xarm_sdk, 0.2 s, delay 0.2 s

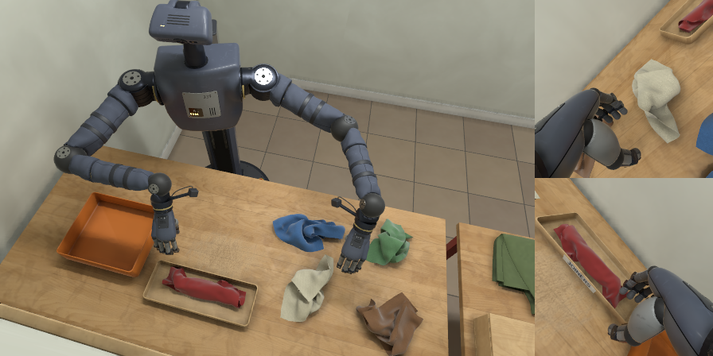R 557 -98 143, 0 0 -100, 100 0 0, 51, tips 15 14 125, 21 79 126, 4 79 125, -13 80 122, -28 82 109. L 639 465 130, 0 0 -100, -89 45 0, 58, tips 15 -10 124, 21 -83 125, 4 -83 125, -13 -84 121, -27 -85 109. Base. Camera 1003 202 1219, -53 2 -85, 5 100 -1
right.set_servo_cartesian([556.8, -98.5, 142.7, 179.9, 0.1, 89.9])
right.set_gripper_position(449)
right.move_thumb(14.9, 13.7, 124.6)
right.move_index(21.3, 79.5, 125.6)
right.move_middle(3.8, 79.4, 125.2)
right.move_ring(-12.6, 80.2, 121.6)
right.move_little(-27.9, 81.8, 109.3)
left.set_servo_cartesian([639.2, 465.0, 129.6, 179.8, 0.0, -117.0])
left.set_gripper_position(515)
left.move_thumb(15.2, -10.1, 124.4)
left.move_index(21.1, -83.3, 125.3)
left.move_middle(3.8, -83.3, 125.5)
left.move_ring(-12.7, -83.8, 121.4)
left.move_little(-27.2, -85.5, 108.7)
base.move(0.0, 0.0, 0.0)

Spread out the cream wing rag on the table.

right.set_servo_cartesian([556.9, -98.6, 142.6, 179.9, 0.1, 89.9])
right.set_gripper_position(447)
right.move_thumb(15.1, 13.5, 124.7)
right.move_index(21.3, 80.0, 125.6)
right.move_middle(3.8, 78.7, 125.1)
right.move_ring(-12.6, 80.4, 121.6)
right.move_little(-27.9, 81.3, 109.6)
left.set_servo_cartesian([630.7, 457.7, 115.5, 179.8, 0.0, -128.2])
left.set_gripper_position(518)
left.move_thumb(15.3, -9.8, 124.4)
left.move_index(21.1, -83.5, 125.3)
left.move_middle(3.8, -83.5, 125.5)
left.move_ring(-12.6, -84.3, 121.4)
left.move_little(-27.1, -85.6, 108.7)
base.move(0.2, 0.0, 0.0)
